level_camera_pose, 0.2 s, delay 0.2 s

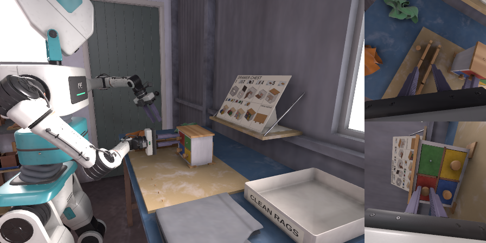R -28 330 1054, 93 0 36, 1 100 -3, 25. L -156 266 1224, 42 88 21, 78 -24 -57, 40. Base. Camera 448, 0 22 98, 100 0 0
R493582513593500536501600497025 L461566556542588521578476443040 B500500500

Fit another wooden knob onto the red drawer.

R493582514593499536478577559021 L461567556
